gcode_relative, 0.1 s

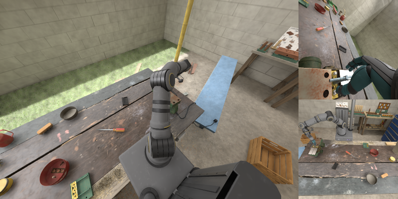R 374 -342 1006, 0 0 -100, 76 65 0, 53, tips 13 7 105, 20 71 105, 5 72 105. Base. Head -38 52. Camera -1 111 1559, 49 -39 -78, -62 -78 0

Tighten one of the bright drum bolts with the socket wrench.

G91 G1 X1.2 Y0.0 Z-0.2 A0.0 B-0.1 C-8.0 S52.4
